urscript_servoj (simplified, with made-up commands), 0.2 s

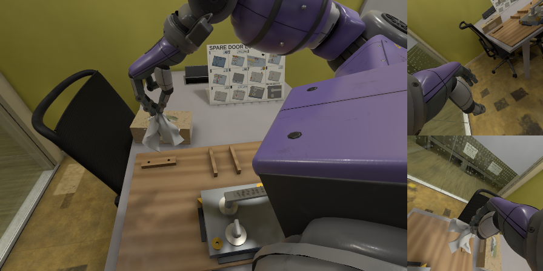R joints 90 95 -37 131 97 -69 16, 398 -291 1054, 0 0 -100, 91 42 0, 0, tips 16 44 122, 23 56 125, 5 52 123, -10 43 56. L joints 146 101 -108 112 112 -70 -42, 388 388 964, 0 0 -100, -64 77 0, 59, tips 15 -10 125, 24 -84 125, 7 -84 125, -10 -40 66. Torso joints 380. Base. Head -58 42. Camera 147 -71 1266, 39 -63 -67, -85 -53 0
right: servoj([1.5656, 1.6530, -0.6472, 2.2927, 1.6993, -1.2114, 0.2785])
right: rq_move(255)
right: set_thumb([0.016, 0.044, 0.122])
right: set_index([0.023, 0.056, 0.125])
right: set_middle([0.005, 0.052, 0.123])
right: set_ring([-0.010, 0.043, 0.056])
left: servoj([2.5454, 1.7714, -1.8896, 1.9499, 1.9589, -1.2208, -0.7320])
left: rq_move(99)
left: set_thumb([0.015, -0.010, 0.125])
left: set_index([0.024, -0.084, 0.125])
left: set_middle([0.007, -0.084, 0.125])
left: set_ring([-0.010, -0.040, 0.066])
set_torso([0.380])
set_base([0.000, 0.000, 0.0000])
set_head([-1.0115, 0.7328])

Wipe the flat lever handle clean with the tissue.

right: servoj([1.5664, 1.6551, -0.6467, 2.2953, 1.7004, -1.2113, 0.2795])
right: rq_move(254)
right: set_thumb([0.017, 0.058, 0.116])
right: set_index([0.022, 0.047, 0.122])
right: set_middle([0.006, 0.048, 0.121])
left: servoj([2.5460, 1.7751, -1.8883, 1.9524, 1.9583, -1.2214, -0.7326])
left: rq_move(98)
left: set_thumb([0.015, -0.009, 0.124])
left: set_ring([-0.010, -0.040, 0.067])
set_base([-0.023, -0.019, -0.1170])
